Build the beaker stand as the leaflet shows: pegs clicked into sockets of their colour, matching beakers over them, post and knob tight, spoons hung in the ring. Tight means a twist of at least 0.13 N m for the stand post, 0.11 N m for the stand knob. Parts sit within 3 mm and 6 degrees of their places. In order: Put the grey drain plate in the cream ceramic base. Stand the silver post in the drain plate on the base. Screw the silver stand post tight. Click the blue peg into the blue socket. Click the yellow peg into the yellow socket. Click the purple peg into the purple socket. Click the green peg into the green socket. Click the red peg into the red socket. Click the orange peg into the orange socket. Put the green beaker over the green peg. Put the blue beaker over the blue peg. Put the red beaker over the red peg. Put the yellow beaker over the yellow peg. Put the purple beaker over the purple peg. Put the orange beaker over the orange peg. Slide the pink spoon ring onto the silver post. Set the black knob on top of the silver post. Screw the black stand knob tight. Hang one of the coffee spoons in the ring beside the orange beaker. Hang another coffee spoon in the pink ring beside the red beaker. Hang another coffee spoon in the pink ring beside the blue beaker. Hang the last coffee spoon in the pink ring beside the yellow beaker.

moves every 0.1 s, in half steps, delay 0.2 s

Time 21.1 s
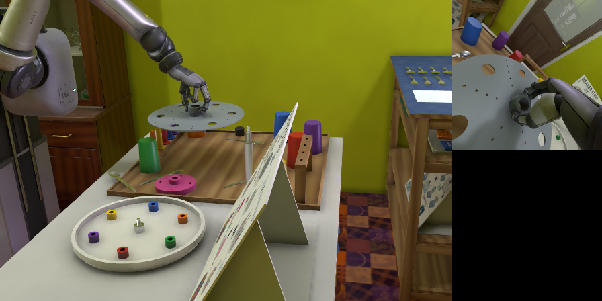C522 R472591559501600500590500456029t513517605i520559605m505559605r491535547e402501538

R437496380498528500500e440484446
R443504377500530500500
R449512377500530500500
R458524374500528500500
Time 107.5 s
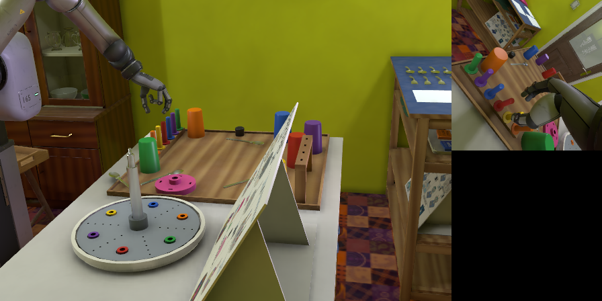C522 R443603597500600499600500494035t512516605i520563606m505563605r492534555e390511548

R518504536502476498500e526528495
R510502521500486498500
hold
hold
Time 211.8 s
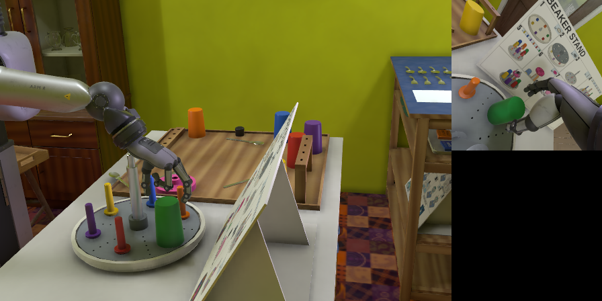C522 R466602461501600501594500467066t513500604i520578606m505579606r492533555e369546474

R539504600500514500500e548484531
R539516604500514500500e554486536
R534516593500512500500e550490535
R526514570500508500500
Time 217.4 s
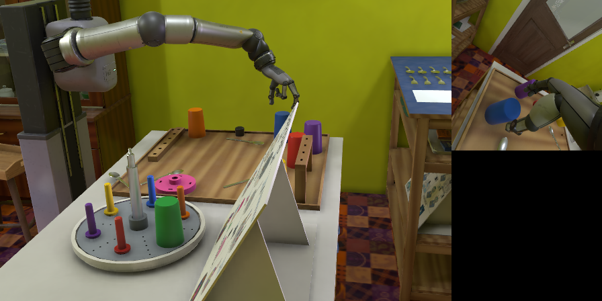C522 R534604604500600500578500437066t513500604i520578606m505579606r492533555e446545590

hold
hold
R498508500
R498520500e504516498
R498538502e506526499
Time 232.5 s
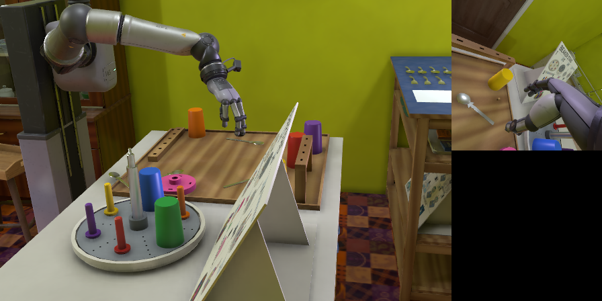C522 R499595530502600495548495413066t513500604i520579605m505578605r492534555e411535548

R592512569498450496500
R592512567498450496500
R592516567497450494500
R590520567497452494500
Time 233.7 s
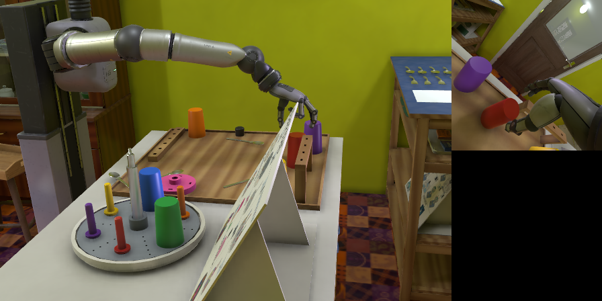C522 R538604557511599496593489466066t513500604i520579605m505578605r492534555e437550567

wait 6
R496506502
R496516504
R498534504
R498546502
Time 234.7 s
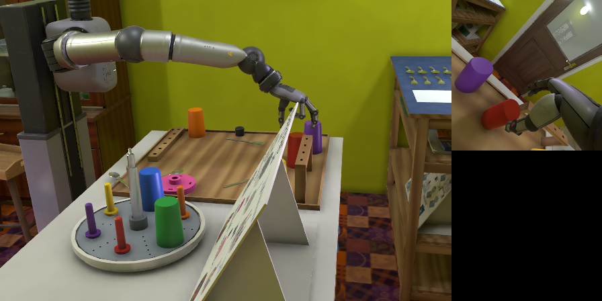C522 R539605557511599496594488467066t513500604i520579605m505578605r492534555e438551567

R498548502
R498538502
R498522502498500498500
hold
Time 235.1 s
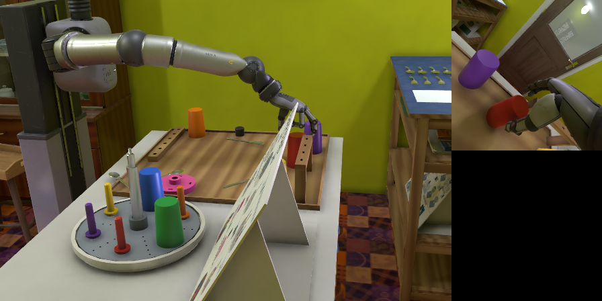C522 R538612557511599496594489467066t513500604i520579605m505578605r492534555e438554568

hold
R498498502500500500500
hold
hold
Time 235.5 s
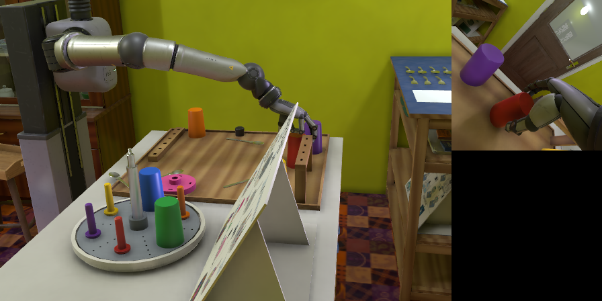C522 R538615557512599496594488467066t513500604i520579605m505578605r492534555e439555568

hold
Rt500506500i500496500m500495500
hold
Ri500496500m500495500
Rt500505500i500496500m500495500
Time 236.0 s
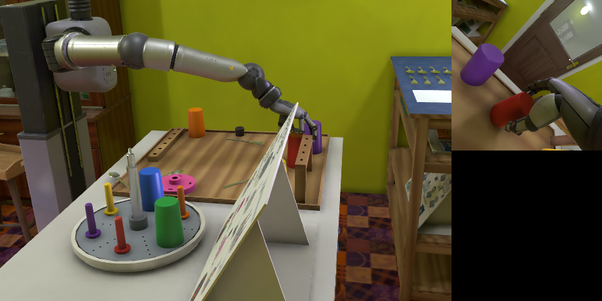C522 R538615557511599496594488467065t513500604i520578605m505578605r492534555e439555568

Rt500505500i500495500m500495500
Rt500505500m500495500
Rt500505500i500495500m500495500
Rt500505500i500495500m500495500
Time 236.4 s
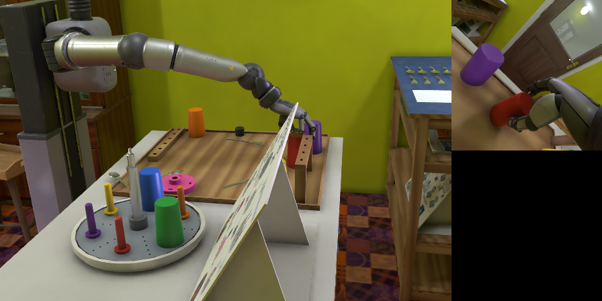C522 R538615557511599496594488467052t513507604i520573605m505571605r492534555e439555568

Ri500495500m500495500
Rt499499500i500495500m501500500
Ri500495500
Rt500504500i500499500m500499500
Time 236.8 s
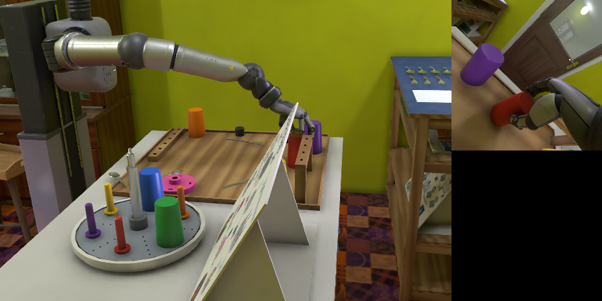C522 R538615557511599496594488467043t513511605i520567605m505567605r492534555e439555568

Rt501510499i500499499m500496499r500500498
Rt502515498i500497499m500494499
R498488502t501512499m500494499r500500497e497502494
R498474502t501512499i499494500m500493499
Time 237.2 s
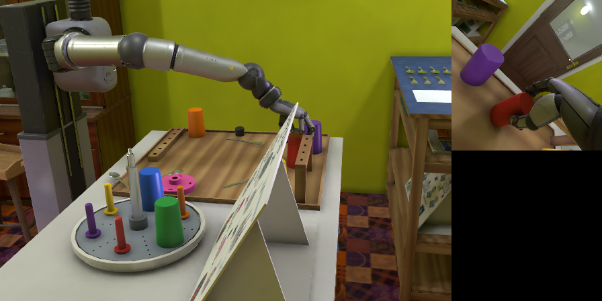C522 R538615557511599496594488467043t513511605i520566605m505566605r492534555e439555568

R498446502r500500498
R498414502r500500498
R496386500r500500498
R492374497
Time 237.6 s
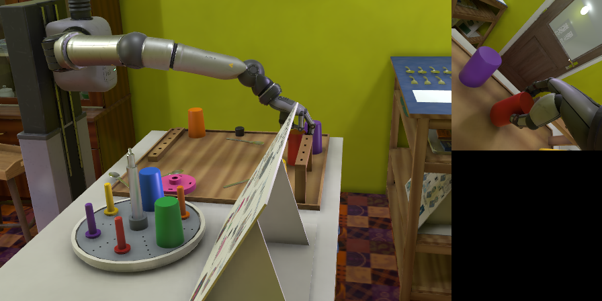C522 R538612557511599496594488467041t513512605i520566605m506566605r492534552e438554567

R480378482500504500500r500500498
R462394462500510500500e463450470
R443414440500514500500e447456453
R427430421500518500500r500501498e434462443
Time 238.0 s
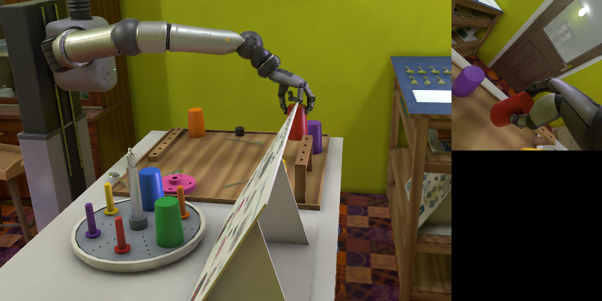C522 R538592556512599496593488467041t513512605i520565606m506566605r492534550e435545566

R418438410500520500500e427468439
R414444407500520500500
R412446407500520500500
R412446407500520502500r500501499
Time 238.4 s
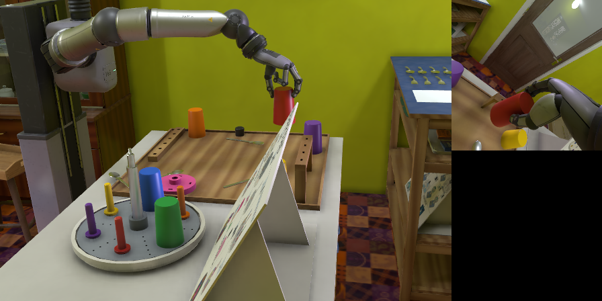C522 R527580544511599495590488458041t513512605i520565606m506566605r492535548e425538557

R411446405500522502500
R411446405500522500500
R411446405500522500500
R412446407500522500500e441502472
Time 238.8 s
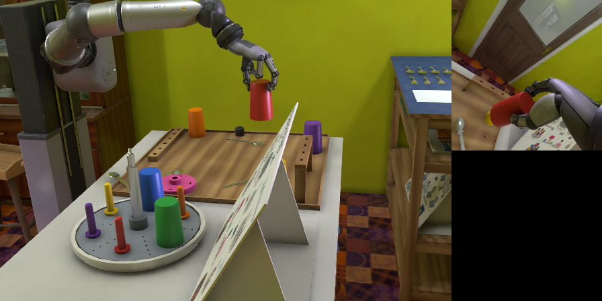C522 R512571528510599494584488448041t513512605i520565606m506566605r492536547e413534549

R411450405500522502500
R411458403498522500500
R409470401498520500500
R407482401500520500500
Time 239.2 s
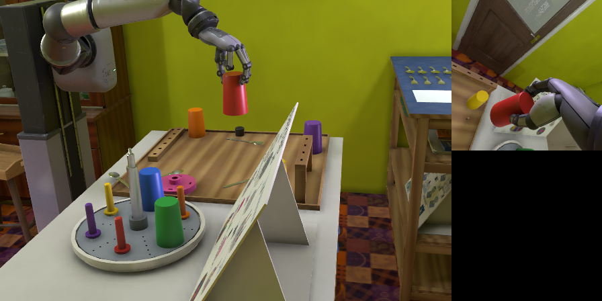C522 R497562511510599493577488437041t513512605i520565606m506566605r492536547e402534544

R407490399500520500500
R407496399500522502500
R407498397500522502500
R407498399498522500500
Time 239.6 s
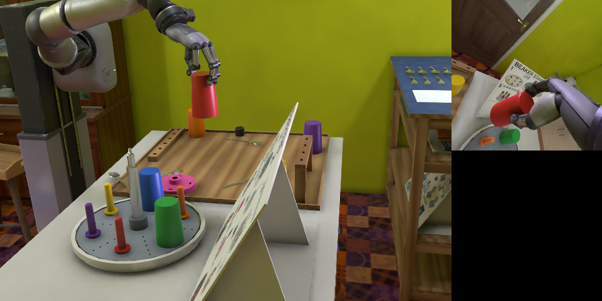C522 R482558494509599492569488429041t513512605i520565606m506566605r492536547e393536541

R409504399498522500500e479522488
R411514403498522500500
R416532406500522500500
R420554412500520500500
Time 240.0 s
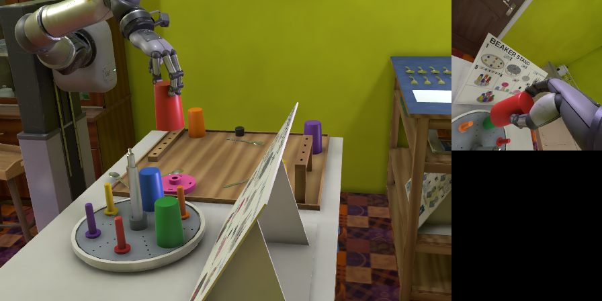C522 R466559477508599490559488420041t513512605i520565606m506566605r492536547e388538539

R425572420500520500500
R432586427498522500500
R443596442498522500500
R461602458498520500500
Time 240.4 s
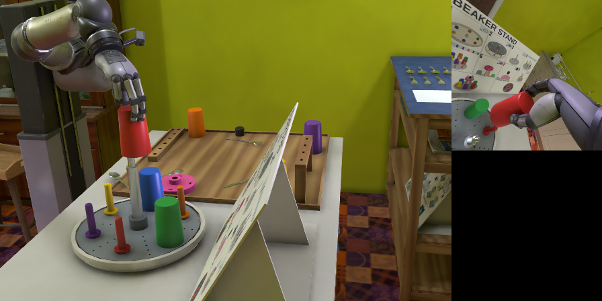C522 R452567461506599490549488414041t513512605i520565606m506566605r492536547e386543538

R475596476500518500500
R489578491500514500500
R496552498
R500526502
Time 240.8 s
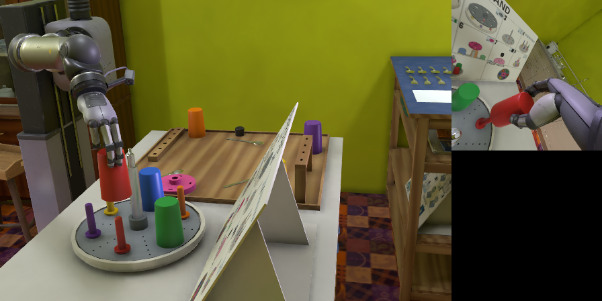C522 R444583453505599489539488409041t513512605i520565606m506566605r492536547e384549536

hold
R500500504
hold
hold
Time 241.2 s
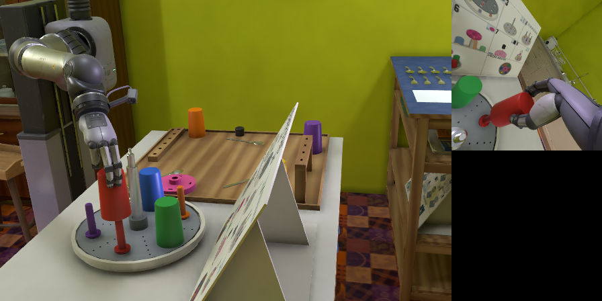C522 R444590452504599489535488407041t513512605i520565606m506566605r492536547e384550536

R498504504
R499516506
R499536506500500502500
R501556506502500502500
R501574506
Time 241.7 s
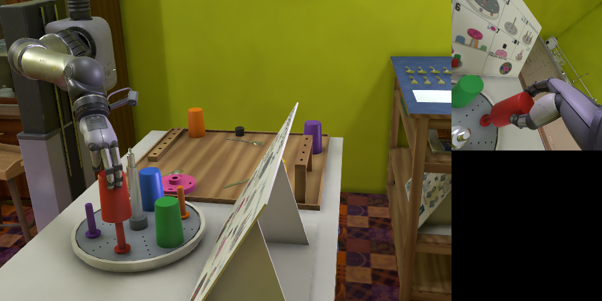C522 R444592453505599489535488407041t513512605i520565606m506566605r492536547e383551536

R501578506
R498568504
R498548504
R498526502
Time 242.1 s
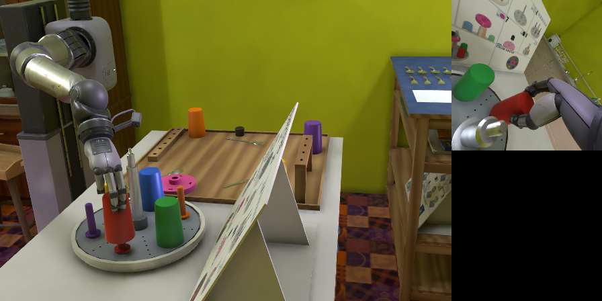C522 R444604453504599490535489407041t513512605i520565606m506566605r492536547e384553536

hold
hold
R500498504
hold
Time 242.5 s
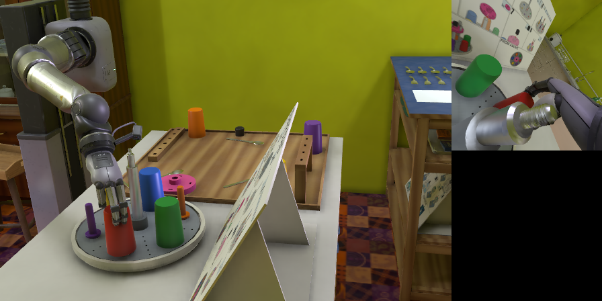C522 R444609453504599490535489407041t513512605i520565606m506566605r492536547e385555536

hold
R500500502
R500502502502500502500
R500504502
R500506502
R498504502
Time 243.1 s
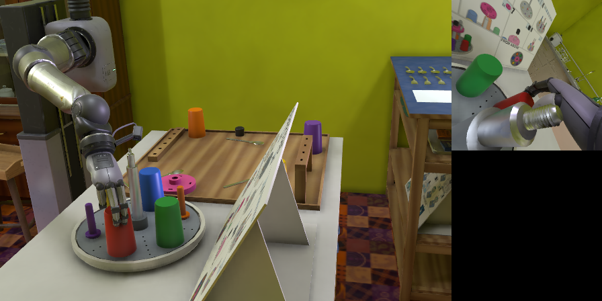C522 R444610453503599490535490407041t513512605i520565606m506566605r492536547e386555536

hold
hold
hold
hold
Rt500506499i500497499m500497499
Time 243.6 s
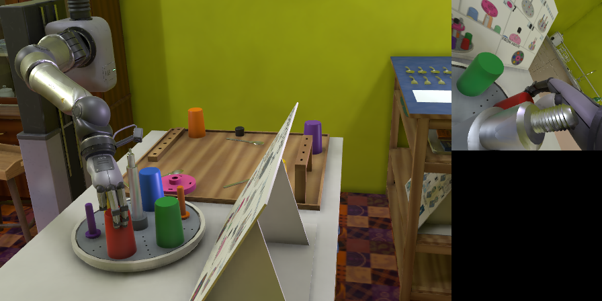C522 R444611453503600491535490407041t513512605i520565606m506566605r492536547e386555536

Rt500501500i500499500m500499500
Rt500498500i500502500m500502500
Rt500497500i500503500m500503500
Rt500497500i500504500m500504500
Rt500493500i500508500m500508500r500499502
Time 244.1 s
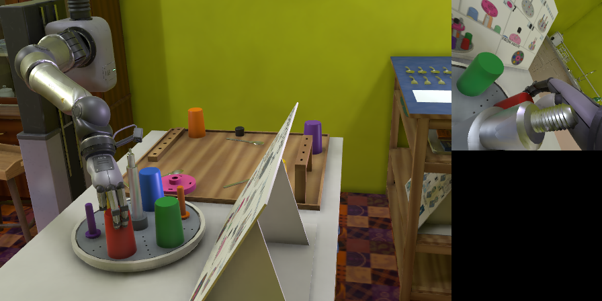C522 R444611453503600491535490407044t513510605i520566606m506567605r492536547e386555536

Rt500491500i500511500m500510500r500499504
Rr500500505
Rr500499505
Rr500499505
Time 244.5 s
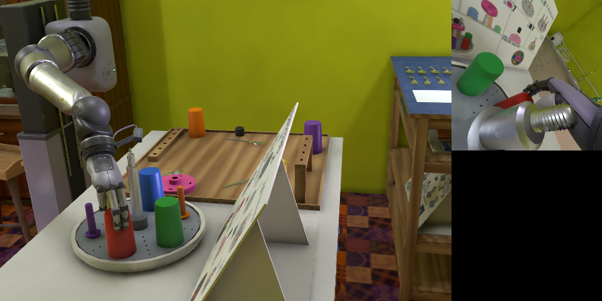C522 R444611453503600491535490407060t513503605i520576606m506576605r492535549e386555536

hold
hold
R500490502r500500501
R500478502
R500452504
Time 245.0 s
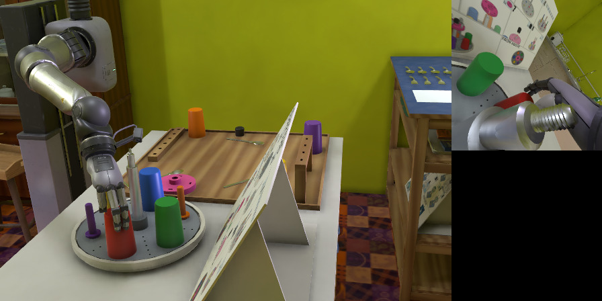C522 R444611453503600491535490407066t513500605i520579605m506578605r492534555e386555536

R499424506500502500500e486488500
R500400514500504500500e480484500
R503386524500510500500
R506382540502514500500
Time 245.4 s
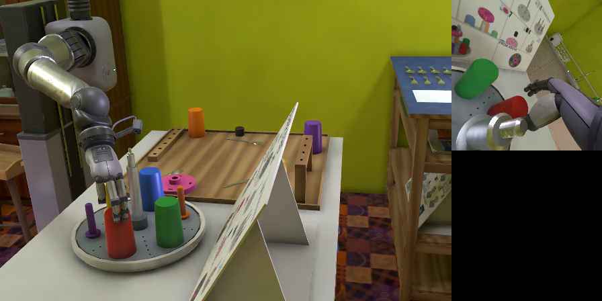C522 R444604453503600491535490407066t513500605i520579605m506578605r492534555e385553536

R508384553504520502500
R509396569504524502500
R511412583504526502500
R514440597504526502500
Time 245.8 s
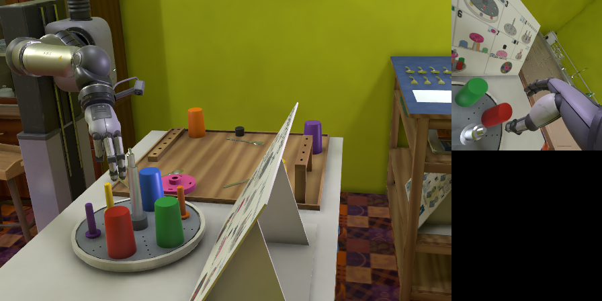C522 R445586458503600492529491405066t513500605i520579605m506578605r492534555e382549536

R518466609504526502500
R518498615504526502500
R518524615504526502500
R517552605506528501500
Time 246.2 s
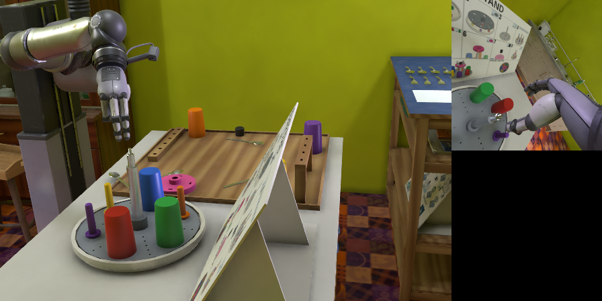C522 R447574473501600494514494401066t513500605i520579605m506578605r492534555e379547537

R516578591506528499500
R511594569506526499500
R507602546506524499500e512518497
R503594526506520499500
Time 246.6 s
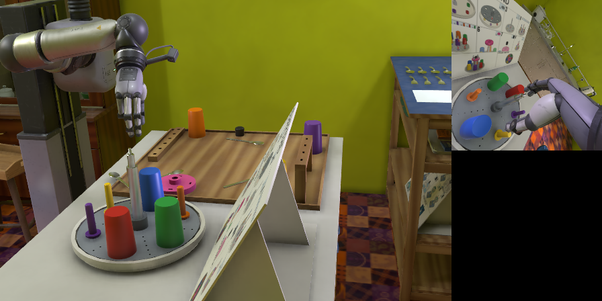C522 R451581491500600496498496400066t513500605i520579605m506578605r492534555e378548536

R501574514504516500500
R501548508502510500500
hold
hold
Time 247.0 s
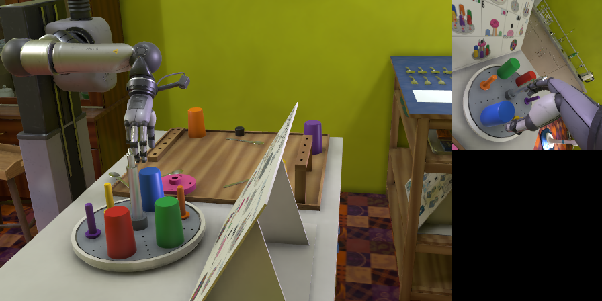C522 R452597497500600499486499401066t513500605i520579605m506578605r492534555e380551536

hold
hold
hold
hold
hold
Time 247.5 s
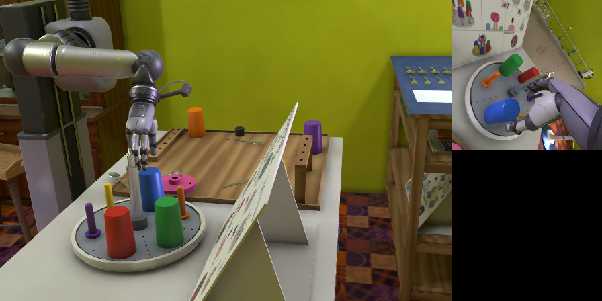C522 R452600497500600500483500401066t513500605i520579605m506578605r492534555e381551536

R502500502
hold
hold
R500498502
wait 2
R500508502
R500520502
R500538502
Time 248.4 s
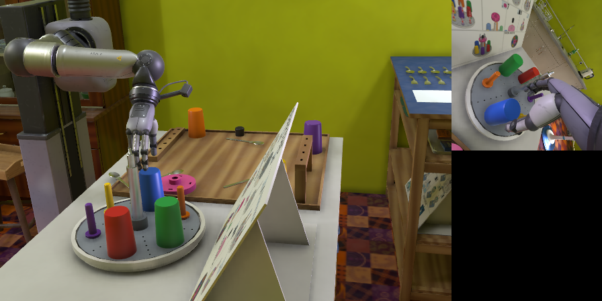C522 R452600497500600500484500401066t513500605i520579605m506578605r492534555e381550536

R500550502
R498548502
R498538502
R498522502
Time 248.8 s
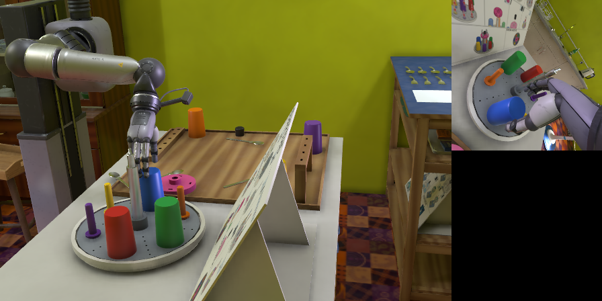C522 R452605497500600500484500401066t513500605i520579605m506578605r492534555e382551536

R500510502
hold
hold
hold
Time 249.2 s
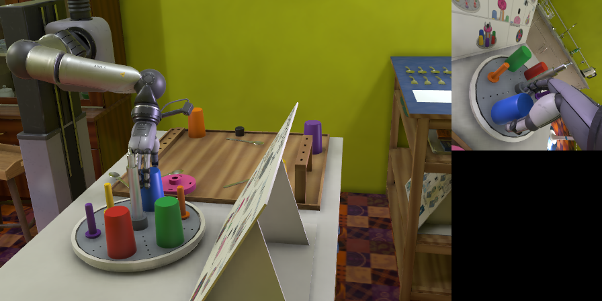C522 R452611497500600500483500401066t513500605i520579605m506578605r492534555e382552536

Rt500504500i500496500m500496500
Ri500495500m500495500
Rt500504500
Rt500504500i500495500m500495500
Rt500504500i500495500m500495500
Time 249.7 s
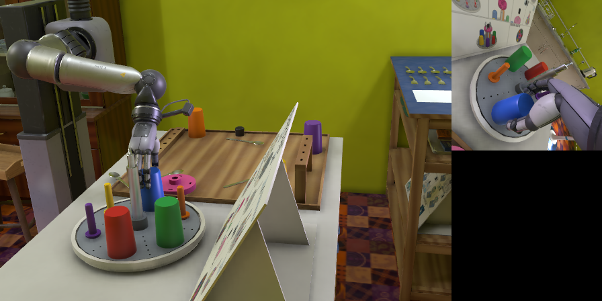C522 R452611497500600500484500401059t513503605i520575605m506575605r492534555e382552536

Rt500504500m500495500
Rt499504500i500495500m500495500
Rt499504500i500495500m500495500
Rt500504500i500495500m500495500
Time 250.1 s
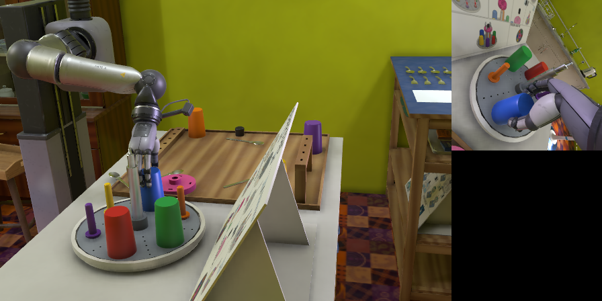C522 R452611497500600500484500401050t513507605i520570605m506569605r492534555e382552536

Rt500504500i500495500m500495500
Rt500499500i500495500m500499500
Ri500495500
Rt500504500i500499500m500498500
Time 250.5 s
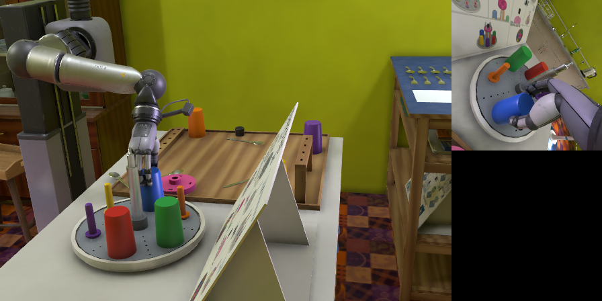C522 R452611497500600500483500401043t513509605i520565605m506565606r492534555e382552536

Rt501511499i500498499m500496499r500500498
Rt501515498i499497499m500494498
R500496502i499496499r500500497
R500494502i499493499m500492498
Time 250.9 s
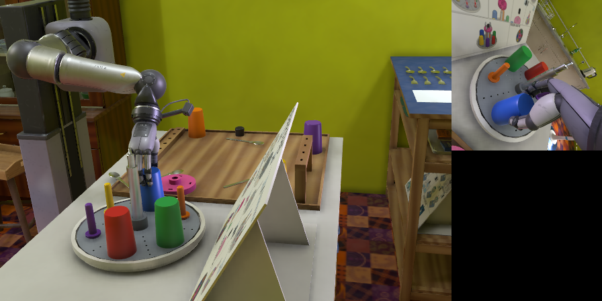C522 R452611497500600500483500401041t513510605i520564605m506564606r492534554e382552536

R500492502r500500498
R500492502r500500498
Rr500500498
hold
